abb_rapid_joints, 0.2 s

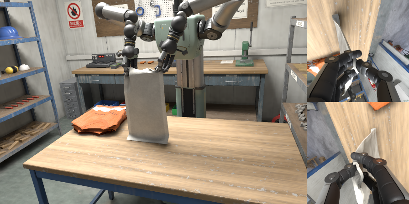R joints 122 30 -110 116 -67 -1 -3, 561 -90 1183, 41 10 -91, -91 5 -41, 0, tips 0 -5 145, 23 -5 143, 0 12 149, -23 -4 144. L joints 136 38 -126 119 -46 7 -4, 565 109 1214, 41 -29 -86, 91 12 39, 0, tips 0 4 142, 23 -1 143, 0 -13 147, -23 -1 144. Torso joints 847. Base. Camera 1579 657 1449, -81 -48 -33, -49 87 -8
T_ROB_R: MoveAbsJ [122.4,30.0,-110.4,115.8,-66.7,-0.6,-2.8], vmax, fine, tool0;
T_ROB_R: g_MoveTo 0.0;
T_ROB_R: Set_thumb [0.0,-4.7,144.7];
T_ROB_R: Set_index [23.0,-5.4,143.2];
T_ROB_R: Set_middle [0.0,11.6,149.3];
T_ROB_R: Set_ring [-23.0,-4.2,144.3];
T_ROB_L: MoveAbsJ [135.8,38.3,-126.1,119.2,-45.7,6.8,-4.4], vmax, fine, tool0;
T_ROB_L: g_MoveTo 0.0;
T_ROB_L: Set_thumb [0.0,3.9,142.2];
T_ROB_L: Set_index [23.0,-1.2,143.2];
T_ROB_L: Set_middle [0.0,-12.9,147.4];
T_ROB_L: Set_ring [-23.0,-1.2,143.7];
Set_torso [846.8];
Set_base [0.0,0.0,0.0];

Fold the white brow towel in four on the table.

T_ROB_R: MoveAbsJ [121.0,30.3,-110.3,117.6,-66.9,0.8,-1.7], vmax, fine, tool0;
T_ROB_R: Set_thumb [0.0,10.6,136.4];
T_ROB_R: Set_index [23.0,-5.3,142.9];
T_ROB_R: Set_middle [0.0,-4.7,142.6];
T_ROB_R: Set_ring [-23.0,-6.8,142.9];
T_ROB_L: MoveAbsJ [135.1,37.9,-126.1,121.0,-46.9,7.9,-3.3], vmax, fine, tool0;
T_ROB_L: Set_thumb [0.0,-5.3,137.3];
T_ROB_L: Set_index [23.0,-1.7,143.9];
T_ROB_L: Set_middle [0.0,0.1,142.4];
T_ROB_L: Set_ring [-23.0,-1.1,143.7];
Set_base [-0.1,0.1,0.0];
